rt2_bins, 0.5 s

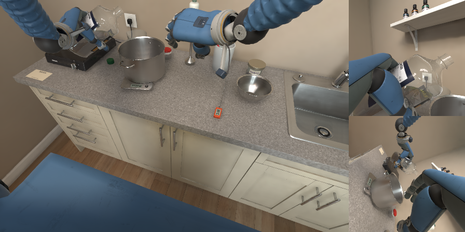R 741 210 273, 65 21 -73, 6 95 32, 77, tips 26 24 198, 37 126 199, 8 127 200, -22 127 193. L 784 670 238, 71 -7 -70, -56 -66 -50, 100, tips 27 -4 200, 36 -131 199, 7 -129 199, -22 -133 194. Camera 97 34 622, 62 22 -75, 34 -94 0

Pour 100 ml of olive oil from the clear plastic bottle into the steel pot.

0 128 128 128 128 128 128 127 128 128 128 128 128 128 128 128 128 128 128 128 127 130 122 174 154 131 114 128 128 128 128 128 128 128 128 128 128 128 128
